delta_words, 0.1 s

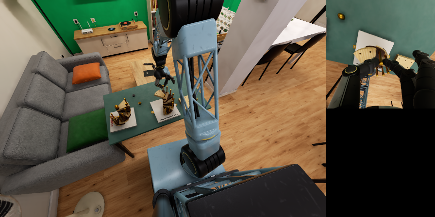R -2 646 669, 8 100 0, 78 -6 62, 8, tips 0 -16 175, 30 95 176, 0 15 178, -30 95 176. Base. Camera 1639, 0 83 56, 100 0 0

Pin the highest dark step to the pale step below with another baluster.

R up 9 open 1t500499500i500500500m500500500r500501500 B500500500
